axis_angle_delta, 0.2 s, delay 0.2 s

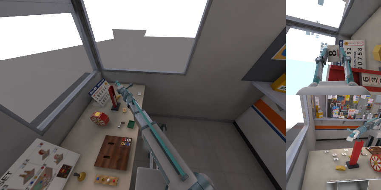R 768 504 1045, 79 62 -3, 14 -23 -96, 35. Camera 38 179 1597, 73 8 -68, 11 -99 0

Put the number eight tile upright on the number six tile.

position: -5.8 2.9 3.8; rotation: 0.58 0.47 0.66 20.9; gripper: 2.2
